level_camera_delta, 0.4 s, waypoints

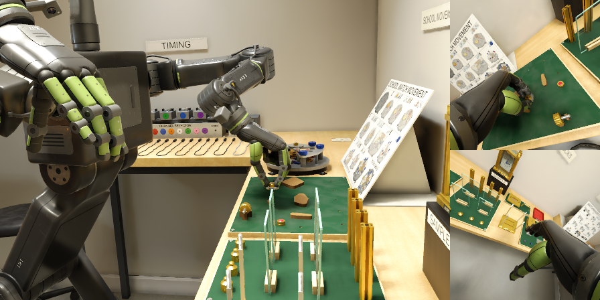R -178 89 472, 0 100 0, 93 0 -36, 96, tips 15 -12 123, 21 106 124, 4 106 125, -13 107 122, -28 104 102. L 90 275 907, 6 100 -1, -100 6 7, 7, tips 15 -36 124, 23 -59 125, 6 -58 125, -10 -41 58, -22 -41 53. Base. Camera 344, -1 21 98, 100 5 0

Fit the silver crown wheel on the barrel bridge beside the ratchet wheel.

R500501500 L526480593500508500493t501494498i499504499m500502499r500500500l500500499 B500500499
